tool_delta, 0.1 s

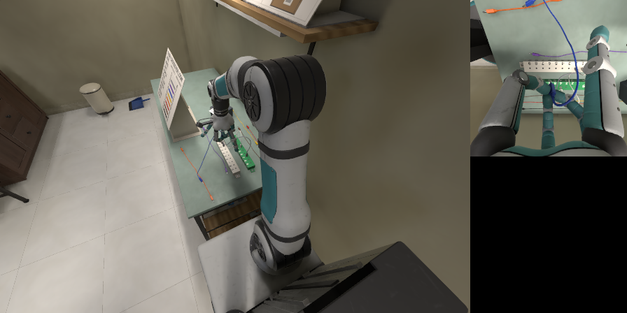R -57 580 575, 0 100 0, 50 0 87, 3, tips 0 -9 132, 97 -32 142, 6 11 134, -5 5 130, -89 -29 145. Base. Head -25 51. Camera 780, 0 78 63, 100 0 0

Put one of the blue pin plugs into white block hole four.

R508520516500501542497t500508493i503499498m495491493r504498497l500500500 B500500500
